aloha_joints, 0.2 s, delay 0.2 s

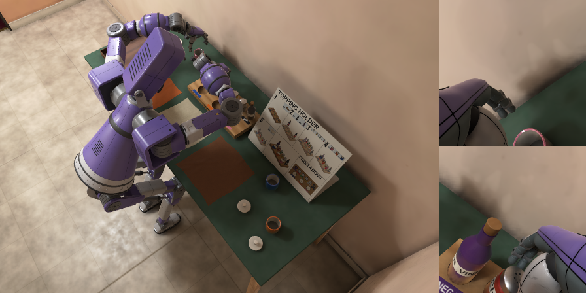R joints 122 13 -85 97 51 -89 80, 565 68 78, 0 0 -100, 100 4 0, 64, tips 15 7 124, 24 86 125, 6 86 125, -10 40 65. L joints 123 65 -82 98 69 -66 36, 612 320 98, 0 0 -100, -100 0 0, 85, tips 15 3 124, 24 -97 126, 7 -97 125, -10 -40 66. Torso joints 277. Base. Camera -140 -892 1367, 31 42 -85, 80 -60 -1
[2.153, 1.133, -1.426, 1.702, 1.200, -1.144, 0.629, 0.89, 0.015, 0.003, 0.124, 0.024, -0.097, 0.126, 0.007, -0.097, 0.125, -0.010, -0.040, 0.066, 2.135, 0.222, -1.478, 1.694, 0.882, -1.555, 1.402, 0.67, 0.015, 0.007, 0.124, 0.024, 0.086, 0.125, 0.006, 0.086, 0.125, -0.010, 0.040, 0.065, 0.277, 0.000, 0.000, 0.000]

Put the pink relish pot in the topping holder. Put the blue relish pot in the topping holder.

[2.153, 1.133, -1.426, 1.703, 1.200, -1.144, 0.630, 0.89, 0.015, 0.003, 0.124, 0.024, -0.097, 0.126, 0.007, -0.097, 0.125, -0.010, -0.040, 0.065, 2.162, 0.222, -1.449, 1.696, 0.912, -1.583, 1.386, 0.67, 0.015, 0.007, 0.124, 0.024, 0.086, 0.125, 0.006, 0.087, 0.125, -0.010, 0.040, 0.066, 0.277, 0.000, 0.000, 0.000]
